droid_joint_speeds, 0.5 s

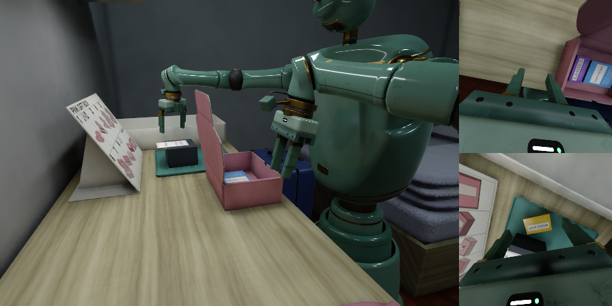R joints 97 50 -80 70 115 -113 109, 614 -420 116, 8 -10 -99, -80 -60 0, 102. L joints 100 59 -81 138 116 -112 116, 418 216 140, 25 -1 -97, 1 -100 1, 44. Torso joints 240. Base. Camera 673 726 355, -25 -92 -30, -96 26 -1

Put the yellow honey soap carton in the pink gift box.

[-0.21, 0.00, 0.00, 0.04, -0.20, 0.27, -0.03, 0.08, 0.00, 0.00, 0.00, 0.00, 0.00, 0.00, 0.00, 0.60, 0.000, 0.000, 0.000, 0.000]
